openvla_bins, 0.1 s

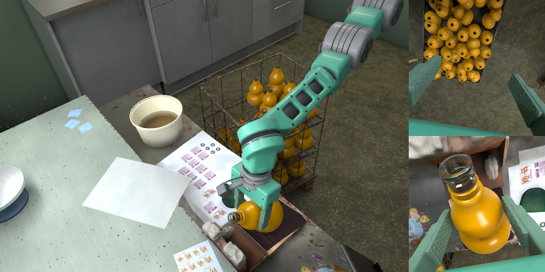R 114 196 814, 0 78 62, -63 -48 61, 72. L 693 272 538, 11 72 68, -59 -51 63, 104. Base. Camera 1536, -11 -72 -68

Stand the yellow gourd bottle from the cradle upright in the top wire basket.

131 124 128 130 132 124 170 128 128 128 128 128 128 255 128 128 128
